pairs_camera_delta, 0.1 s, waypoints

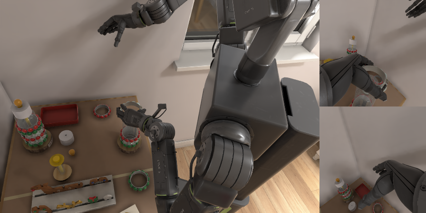R -183 -246 766, -62 76 16, -65 -63 43, 81, tips 13 -10 103, 18 89 104, 3 90 105, -11 90 102, -24 88 86. L -108 8 859, -13 -28 95, 97 16 18, 81, tips 12 8 104, 18 -84 106, 3 -92 105, -10 -93 100, -23 -82 89. Base. Camera 915, 14 -65 -74

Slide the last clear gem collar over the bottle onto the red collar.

R: position x=+0 y=+0 z=+0 rotation rx=-0.2 ry=+0.1 rz=+0.2 index index_x=+0 index_y=+0 index_z=+0 ring ring_x=+0 ring_y=+0 ring_z=+0 | L: position x=-7 y=+32 z=+36 rotation rx=+0.0 ry=+0.1 rz=-0.1 grip=-13 thumb thumb_x=-2 thumb_y=-10 thumb_z=+2 index index_x=-2 index_y=+3 index_z=+0 middle middle_x=+2 middle_y=+8 middle_z=+1 ring ring_x=+0 ring_y=+0 ring_z=+0 little little_x=+0 little_y=-1 little_z=-1 | base forward=+0 left=+0 turn_left=+0.0
